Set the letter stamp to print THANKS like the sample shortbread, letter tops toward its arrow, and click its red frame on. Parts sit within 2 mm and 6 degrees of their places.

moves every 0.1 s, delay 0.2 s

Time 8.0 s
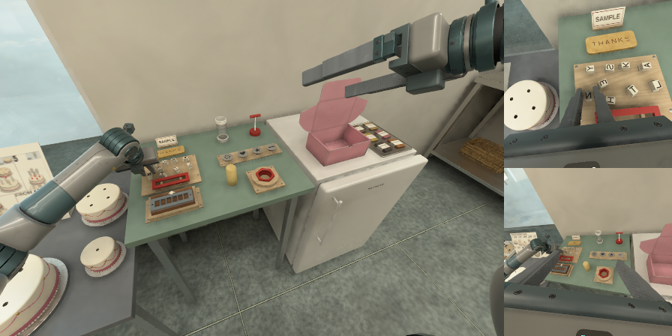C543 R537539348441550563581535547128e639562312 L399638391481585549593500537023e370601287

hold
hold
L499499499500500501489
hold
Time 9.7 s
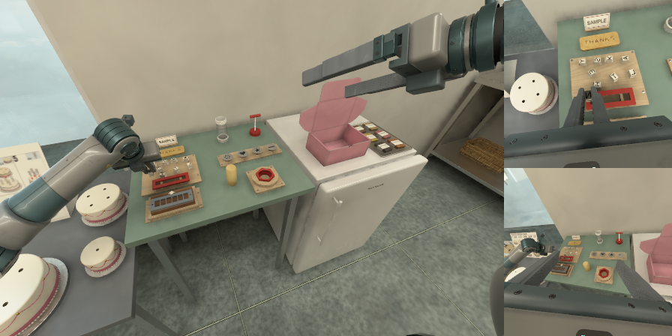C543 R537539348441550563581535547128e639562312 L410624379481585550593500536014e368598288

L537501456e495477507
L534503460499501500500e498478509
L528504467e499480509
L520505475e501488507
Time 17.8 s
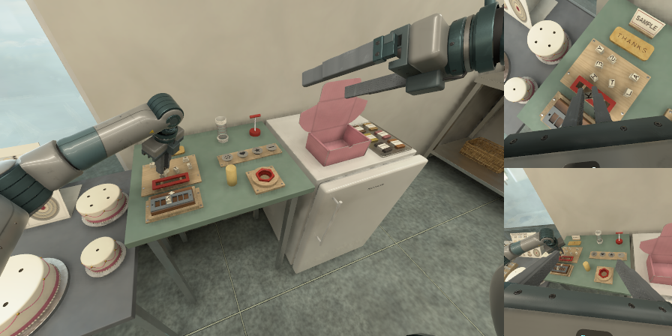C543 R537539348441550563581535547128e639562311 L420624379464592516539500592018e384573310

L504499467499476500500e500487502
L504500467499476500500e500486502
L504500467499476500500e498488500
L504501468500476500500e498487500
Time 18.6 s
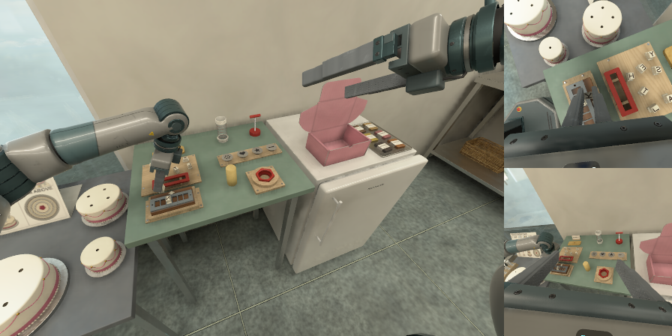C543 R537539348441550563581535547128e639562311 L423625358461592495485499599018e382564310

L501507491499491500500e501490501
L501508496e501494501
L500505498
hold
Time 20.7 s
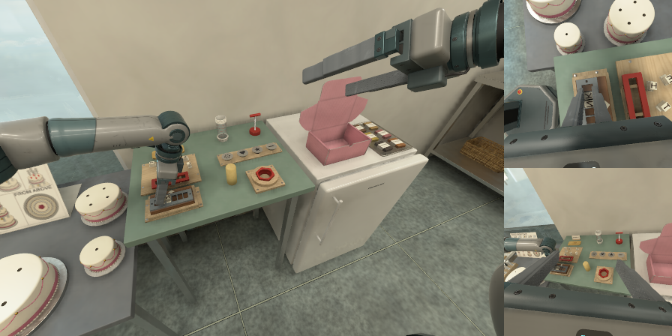C543 R537538348441550563581535547128e638561312 L424632352463592487466500594018e383553310

L499500499500499500508
hold
hold
L499495498
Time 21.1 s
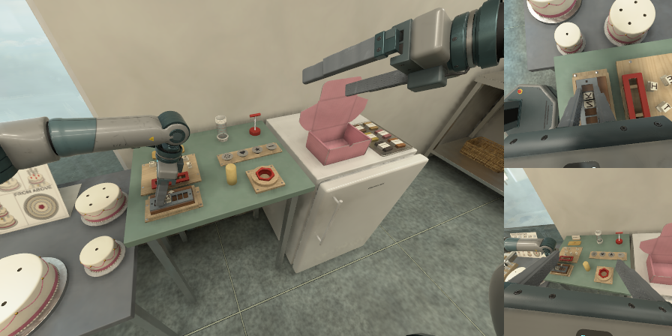C543 R537538348441550563581535547128e638561312 L424633352463592486465500594026e383553310

L499488498
L499483502500504500500
L499483510500509501500
L498487520500515502500
L497491529500520503500
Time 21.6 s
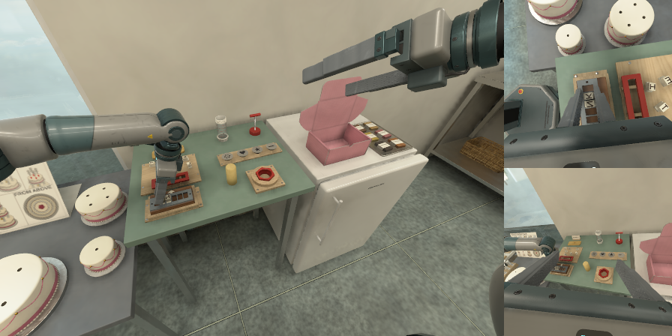C543 R537538348441550563581535547128e638561312 L424630352463592486466500594026e383551310

L497494536500523503500
L497496540500524503500
L496498541500524504497
L496499541501524504500
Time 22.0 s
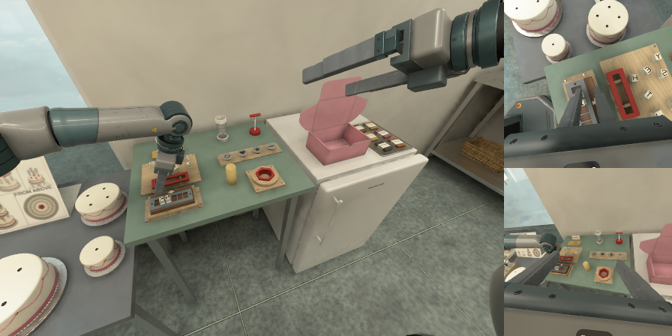C543 R537538348441550564581535547128e638561312 L423626361459591494486500599026e386549312

L497501541501524504500
L497502540501524503500
L497505540502525503500
L497508540502525503500
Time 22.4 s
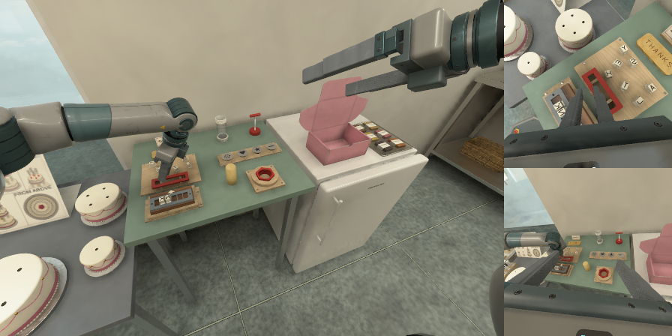C543 R537538348441550564581535547128e638561312 L422626375455589506513500599023e391548315

L498510539503525503500
L498512538502524503500e507507504
L498511533503523503500e503506502
L499510526502521502500e500504500
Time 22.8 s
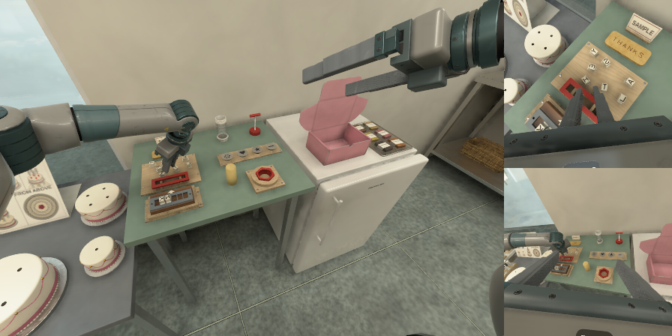C543 R537538348441550564581535547128e638561312 L422629389455587520541500591023e394549316

L499507516502516502500e498504499
L499503508
hold
hold
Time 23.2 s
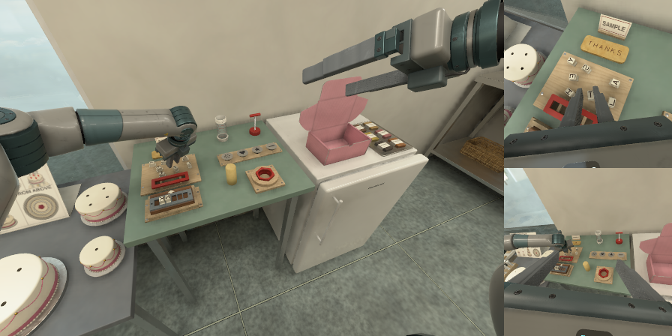C543 R537537348441550564581535547128e638561312 L421632399459585532562500579023e394550316

hold
hold
hold
L499499498
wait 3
Re501499498 L499506499500501499500
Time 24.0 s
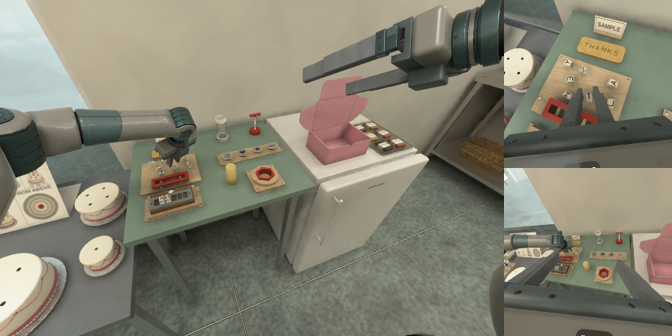C543 R537537348441550563581535547128e638561312 L421632399459585534564500577023e394550316

L499513499
L499515498
L499513498501501500500
L500507499
hold
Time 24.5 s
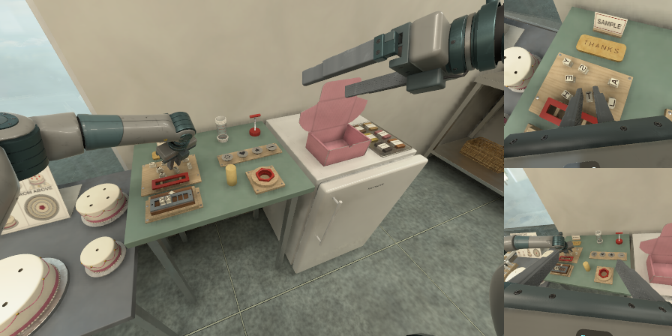C543 R537539348441550564581536547128e639561311 L421637399460585534565500576023e393553316

L499501499500500500500
hold
L499499499500500500489
hold
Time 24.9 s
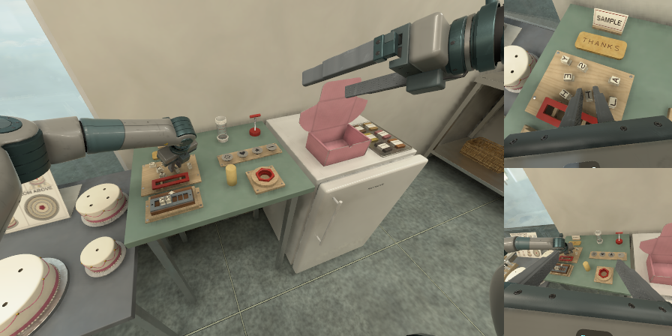C543 R537539348441550564581535547128e639561311 L421639399460585535565499576023e393554316

hold
hold
L499492498
L499480498
L502471494500502500500
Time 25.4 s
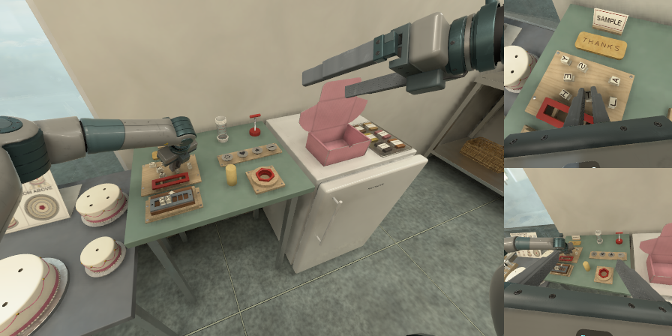C543 R537539348441550563581535547128e639561311 L421639399460585535565500576014e393554316

L506470487500506500500
L512473476500510500500
L518474465500513500500
L523476457500515500500e479480486
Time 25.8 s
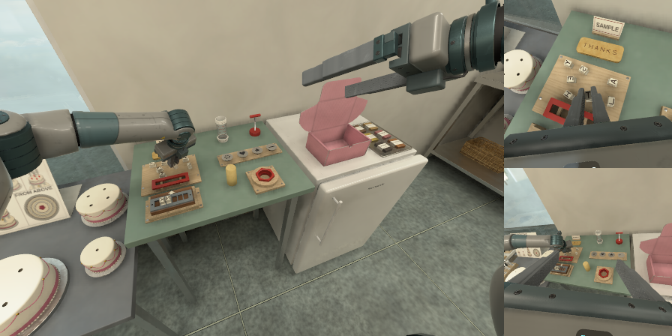C543 R537539348441550563581536547128e639561311 L422632398461585536567499574014e391550315

L525483452500515500500e480482486
L526490450499516500500e483488488
L526497449499516500500e485491489
L525500451499516500500
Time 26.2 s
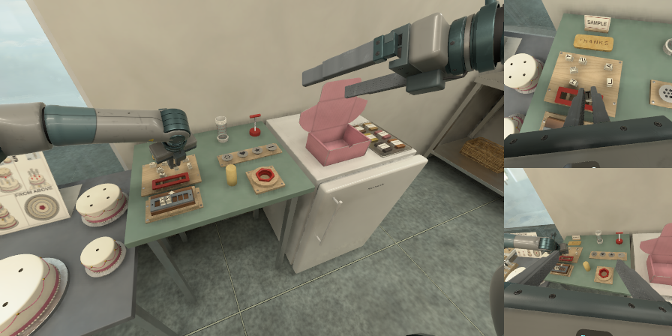C543 R537539348441550563581536547128e639562311 L429624386467584542578499562014e384543310

L524503453499516500500
L521503460499514500500
L517504468499513499500
L511506478499510499500
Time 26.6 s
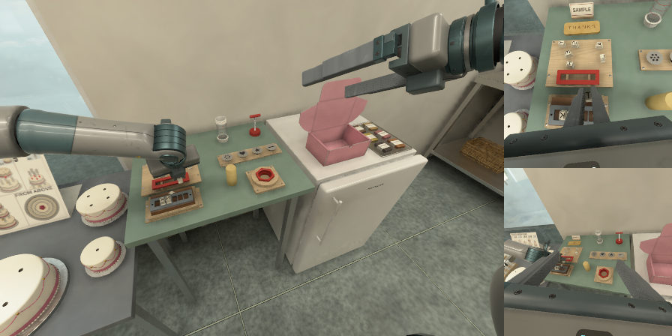C543 R537539348441550563581535547128e639562311 L438624370475585547588500547014e379541307

L506509488
L502509494
L500506498
hold
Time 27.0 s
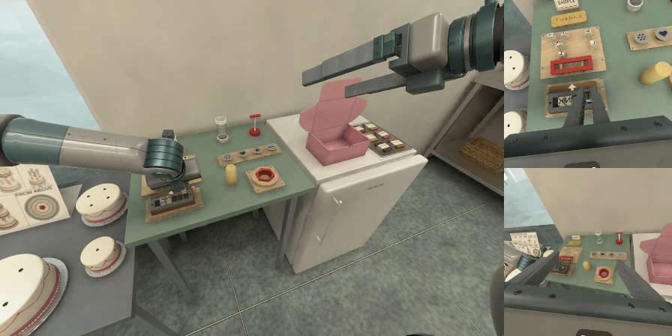C543 R537539348441550563581535547128e639562312 L443626361482585550594499535014e377542306

hold
hold
L499504500e503501502
L499508500
L499510500
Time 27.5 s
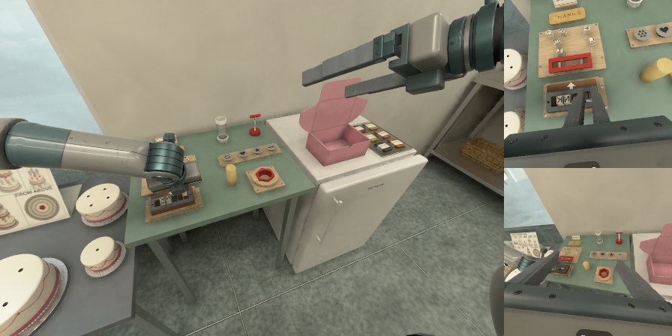C543 R537539348441550563581535547128e639562312 L443627361482585549594499535014e377543306

L499509499
L499506499
L499505499
L500505499
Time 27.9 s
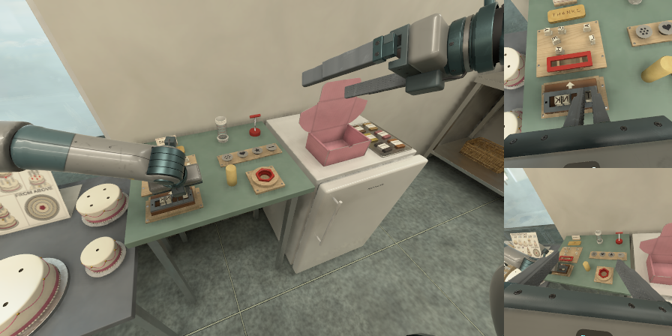C543 R537539348441550563581535547128e639562311 L443631361482585549594499535014e377545306

L500505499
hold
L499502499
hold
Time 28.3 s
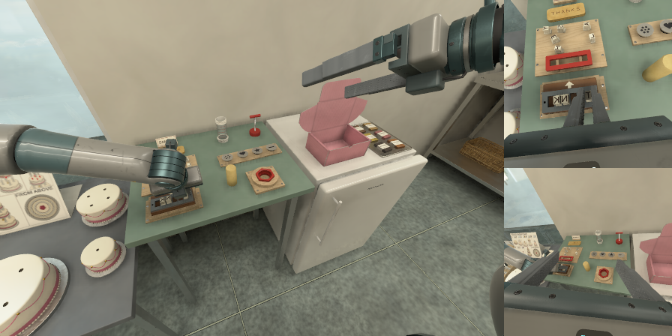C543 R537539348441550564581535547128e639562312 L443632361482585549594499535014e378546307

hold
L499500499501500500508
hold
hold
hold
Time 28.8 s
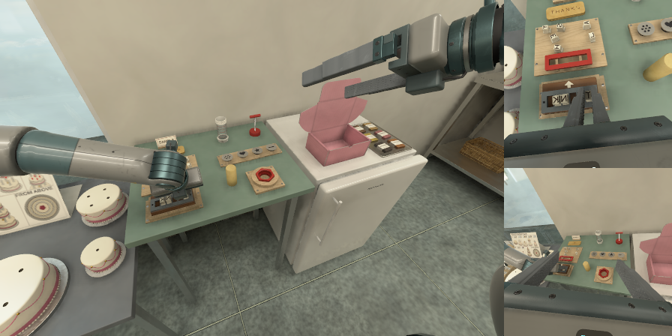C543 R537539348441550563581535547128e639562311 L443633361482585549594499535014e377547307

L500494499
L500487499
L498482505
L495482516500501500500e500486498
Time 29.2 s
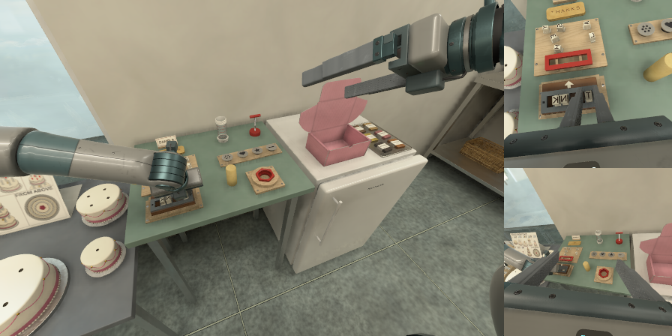C543 R537539348441550563581535547128e639562311 L443633361482585550594499535022e377547306

L490486532
L486491549
L483496560501501501503e508501506
L481498566e512504509
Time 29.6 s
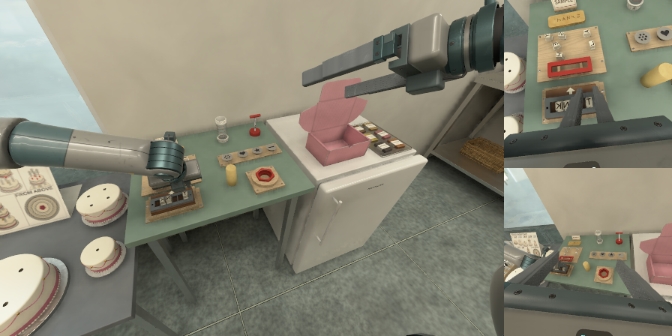C543 R537539348441550564581535547128e639562312 L441628366482585550594499534022e377543306

L481500568e515506511
L480503568e519512514
L481508567502501500500e521515515
L482513564
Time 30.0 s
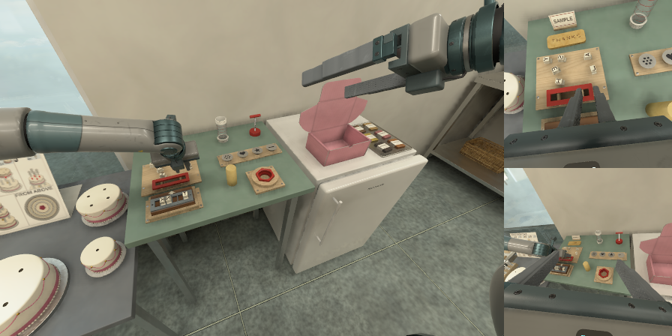C543 R537539348441550564581535547128e639562311 L436627387482585550594500533025e381543308

L484515555
L487515543502501501500
L492511528
L496505515
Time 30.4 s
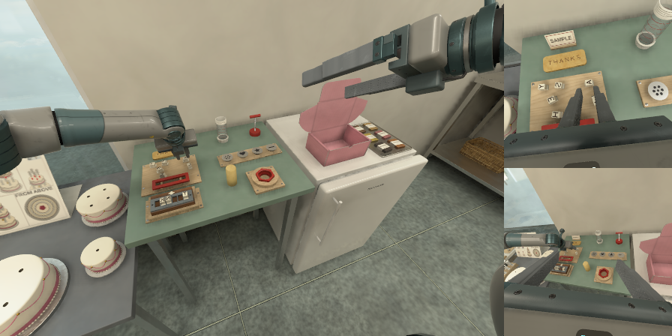C543 R537539348441550564581535547128e639562311 L430631409482584551594500533025e388549313

L498502505
hold
hold
hold
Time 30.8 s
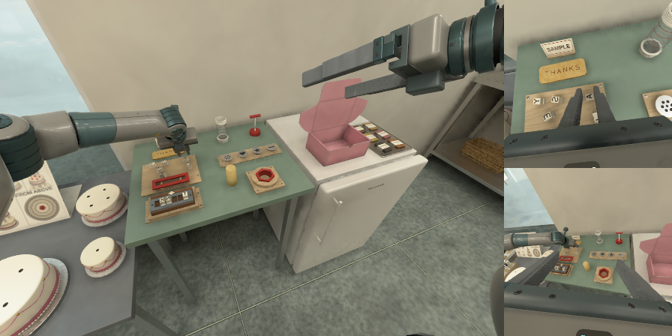C543 R537539348441550564581535547128e639562311 L428634416482584552595501532025e392552315

L500506499500500499500
L500513499
L500515499
L499512499
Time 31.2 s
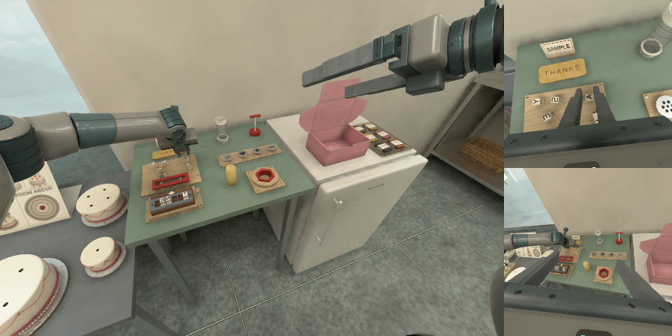C543 R537539348441550564581535547128e639562311 L428635417482584552595500532025e392553315

L500507499
hold
L500501499
hold
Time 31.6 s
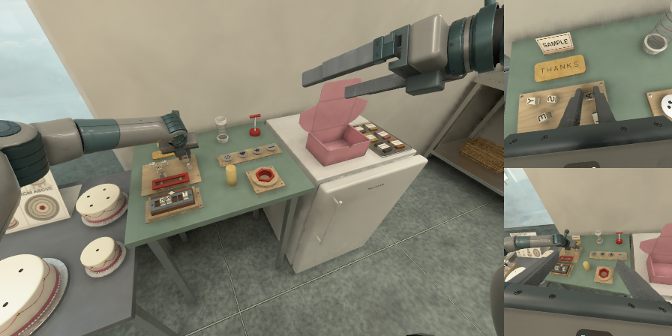C543 R537539348441550563581535547128e639562311 L428639417483584552595500532025e392556316

L499499498500500500490
hold
hold
hold
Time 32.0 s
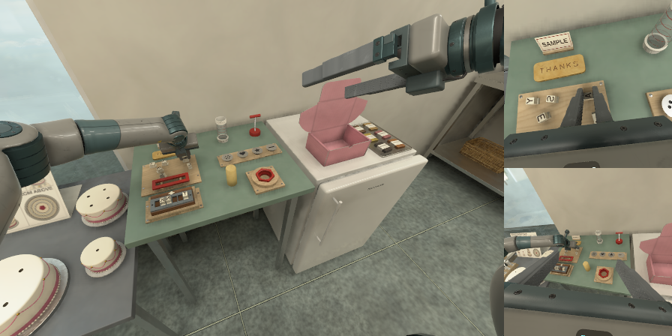C543 R537539348441550564581535547128e639562311 L428640417483584552595500532018e392556316

L500492499
L500480499500500500497
L500473496500503500500
L501474490500509500500
L501478481500516500500e475485486
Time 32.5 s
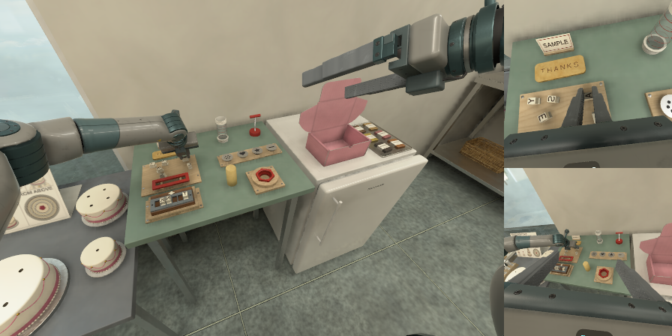C543 R537539348441550563581535547128e639562311 L428638417483584552595500532018e392555315

L503478473500521499500e467484480
L504479467500524499500e463483475
L505482464500525499500
L505486463500526500500
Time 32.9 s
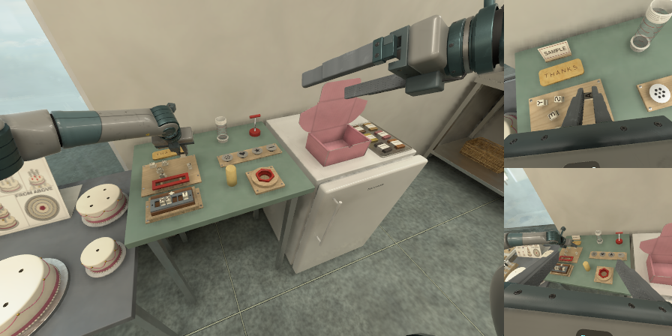C543 R537539348441550563581536547128e639562311 L429630412490584554598500518018e384549311

L505490463499526500500
L505495463499525500500
L506497463500525500500
L506499463500525500500
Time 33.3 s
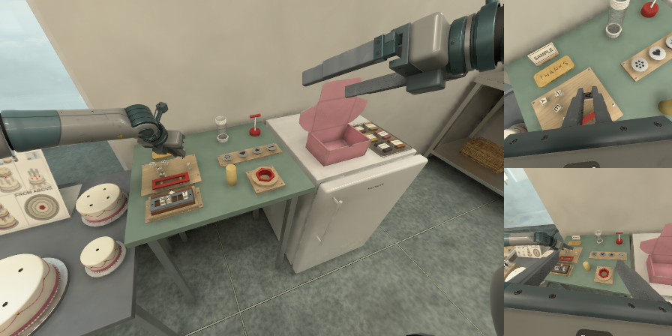C543 R537539348441550563581535547128e639562311 L431624400506584555599500489018e372545302

L505499462500526499500e477501477
L505499462499526499500
L505499462500525499500
L506500462500525500500
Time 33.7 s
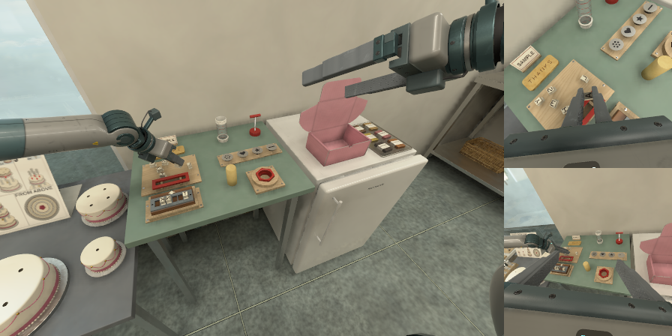C543 R537539348441550563581535547128e639562311 L433624388521584550592500460018e363545293

L505500462500525500500
L505500462500526500500
L505499461500526500500
L505500462500526500500
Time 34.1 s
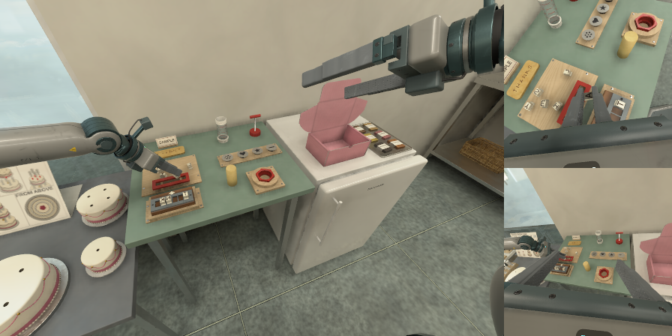C543 R537539348441550563581535547128e639562311 L434624376535584542577500436018e356546286

L505502464499526500500
L504503468499524500500
L503503475500522500500e497507496
L502505482500516500500
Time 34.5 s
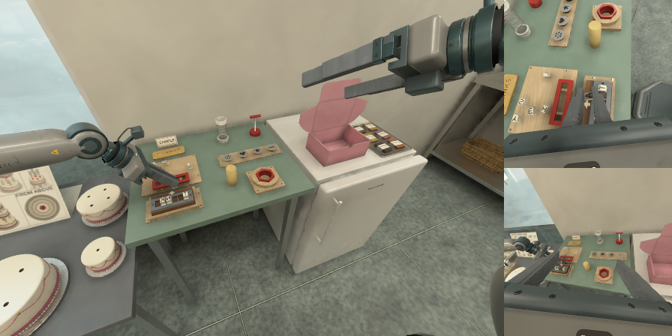C543 R537539348441550563581535547128e639562311 L436624364546584530554500416018e351549280

L502508490500510500500
L501508495
hold
hold
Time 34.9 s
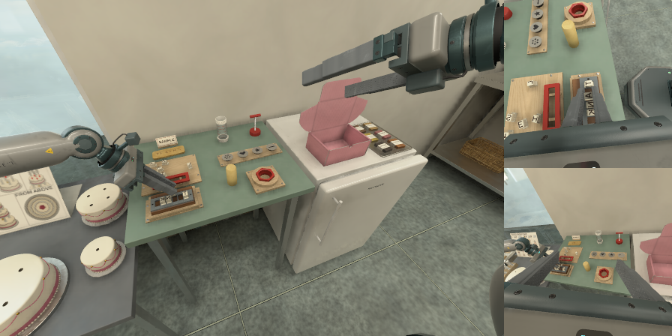C543 R537538348441550564581535547128e639562312 L437626357551584520536500407018e350551278

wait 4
L500499500
hold
hold
hold
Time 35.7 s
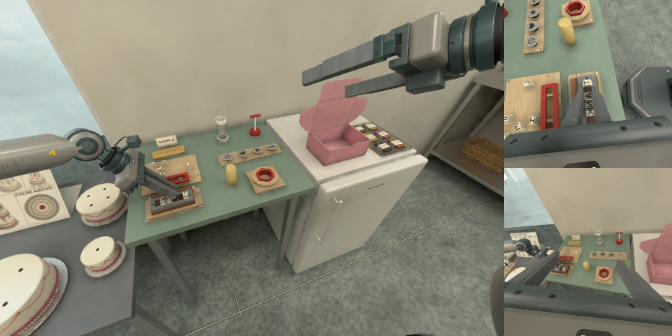C543 R537538348441550564581535547128e639561312 L437627357551584519535500406018e351552279

L501504499
L502508499
L501511499
L501509500
L500507499
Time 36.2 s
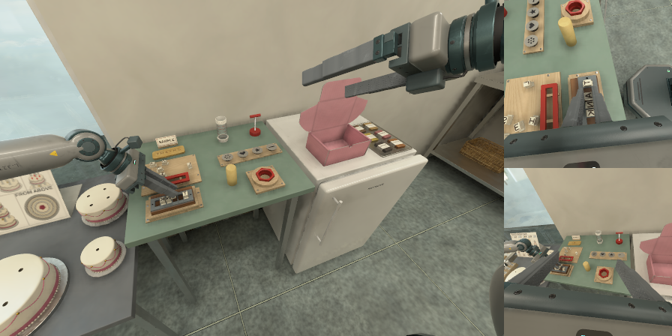C543 R537538348441550564581535547128e639561312 L437628357551584519534500406018e351552279

L500505499
L500505499
L500505499
hold
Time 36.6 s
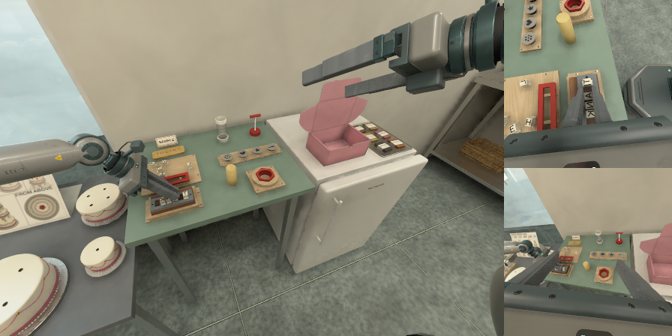C543 R537538348441550563581535547128e639561312 L437631357551584519534500406018e351554280

hold
hold
L500500499
L500495498
L500494498
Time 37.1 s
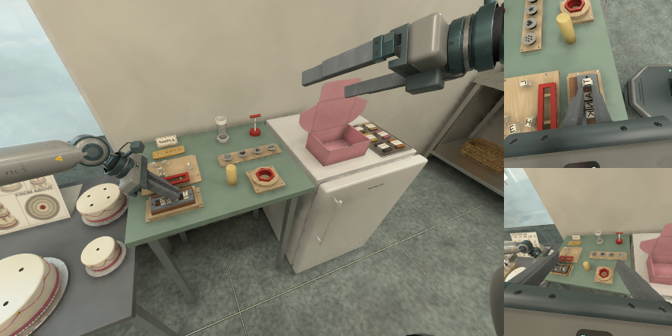C543 R537539348441550564581535547128e639562312 L437631358552583519534500406018e351554280

hold
hold
hold
hold
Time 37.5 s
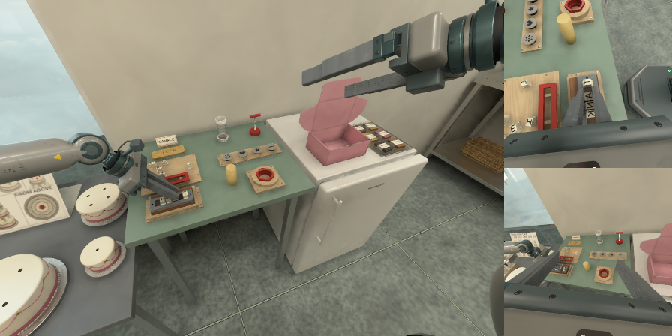C543 R537539348441550563581535547128e639561312 L437630357551584519535500406018e351554279

hold
L499501500500501500500
L499503499
L499504499
L500504499
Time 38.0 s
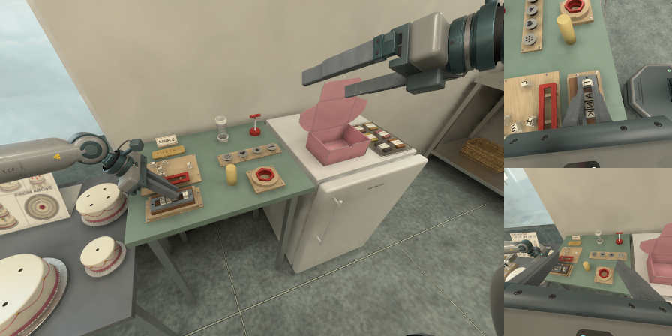C543 R537538348441550564581535547128e639561312 L437630357551584519534500406018e351553279

L500505499
L500505499
hold
hold
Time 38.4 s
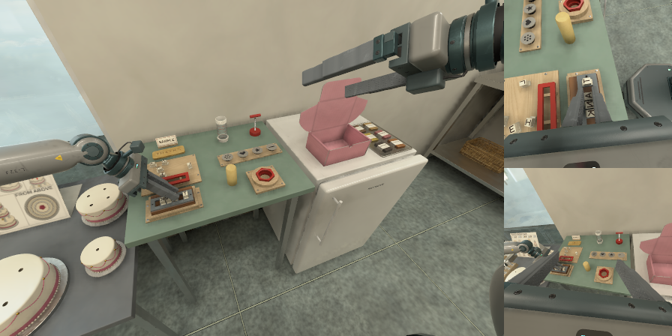C543 R537538348441550564581535547128e639561312 L437631357551584518534500406018e351554280

hold
hold
hold
L500499499501500500510
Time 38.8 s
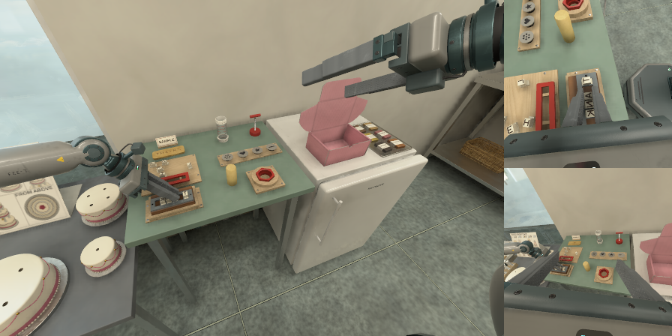C543 R537539348441550563581535547128e639562312 L437633357551584518534499406018e351555280

L500499499500500500508
hold
hold
L500498499
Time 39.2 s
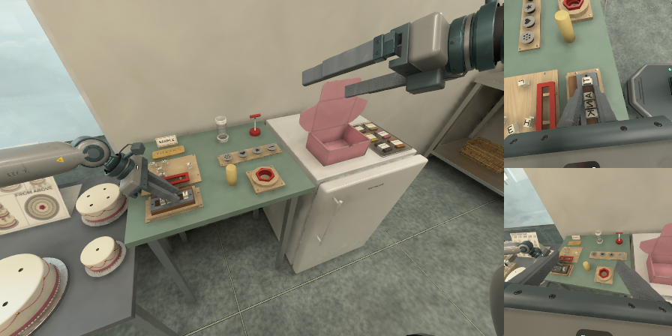C543 R537538348441550564581535547128e639561312 L437633357551584519534500406027e351555280

L500492499
L499486500501499500500
L497483505501494500500
L493485512500488500500
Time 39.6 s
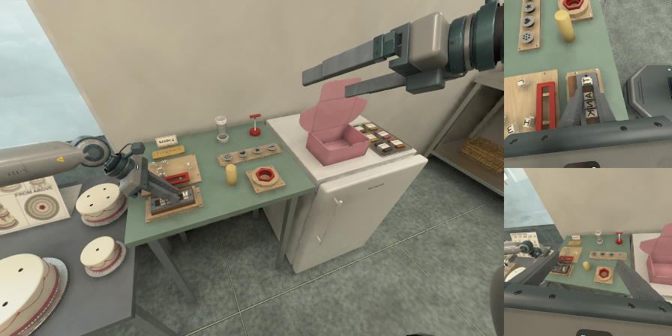C543 R537538348441550564581535547128e639561312 L437632357551584518534500406026e351555280

L489488522500482499500e501488501
L484492530500478500500
L482495534500476500500
L481497535500475500500
